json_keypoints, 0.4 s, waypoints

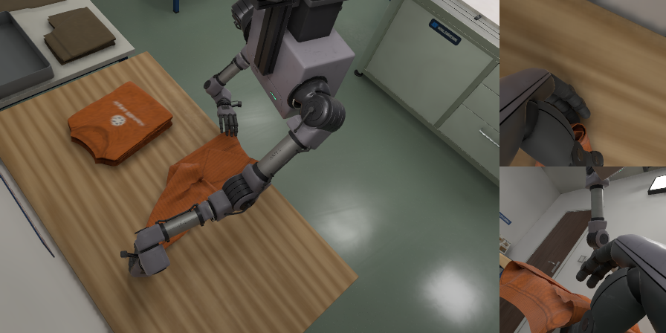R 62 -152 11, 24 83 -50, 14 48 87, 55, tips 15 11 124, 24 81 126, 5 82 125, -14 82 122, -36 83 110. L 603 209 51, -8 -82 -56, -38 -49 78, 43, tips 15 -18 125, 23 -75 126, 5 -75 125, -13 -76 122, -34 -76 109. Base. Camera 648 695 1362, -36 -42 -84, -88 44 16
{"right": {"points": [32.8, -252.0, 70.8, 56.7, -170.0, -21.5, 67.1, -134.1, 43.7], "thumb": [15.2, 11.5, 124.5], "index": [23.6, 81.5, 125.6], "middle": [5.0, 81.8, 125.1], "ring": [-13.9, 81.8, 121.6], "little": [-35.5, 82.7, 109.8]}, "left": {"points": [613.3, 307.2, 118.4, 591.3, 193.0, 75.3, 615.2, 224.0, 26.5], "thumb": [15.3, -17.9, 124.8], "index": [23.0, -75.4, 125.8], "middle": [5.0, -75.4, 125.4], "ring": [-13.3, -75.7, 121.5], "little": [-34.1, -75.9, 109.5]}, "base": [0.0, 0.0, 0.000]}

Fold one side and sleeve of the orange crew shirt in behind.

{"right": {"points": [31.2, -316.7, 77.7, 54.0, -234.9, -14.9, 65.2, -199.1, 49.5], "thumb": [15.2, 11.0, 124.7], "index": [23.4, 81.4, 125.6], "middle": [5.0, 82.4, 125.3], "ring": [-14.3, 81.8, 121.6], "little": [-35.6, 82.6, 109.8]}, "left": {"points": [599.1, 365.4, 123.6, 578.4, 251.6, 79.1, 603.4, 282.6, 31.5], "thumb": [15.2, -17.5, 124.7], "index": [23.1, -75.8, 125.7], "middle": [5.0, -75.4, 125.3], "ring": [-13.7, -74.9, 121.5], "little": [-33.7, -76.2, 109.5]}, "base": [0.2, 0.0, 0.000]}
